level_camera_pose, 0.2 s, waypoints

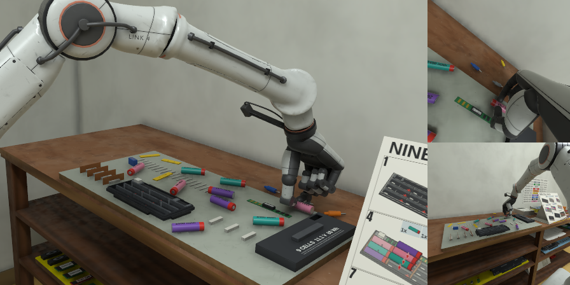R 207 413 942, -10 99 -11, 68 15 72, 3, tips 24 49 154, 26 82 157, 9 64 89, -14 61 79, -31 59 72. Base. Camera 437, 1 28 96, 100 -5 0
R552603485490599489568515572003t500500500i500500500m500500500r500500500l500500500 B500500500

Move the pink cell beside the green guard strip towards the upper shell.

R552604485490599489568514572000t500502499i500498499m500499500l501499501
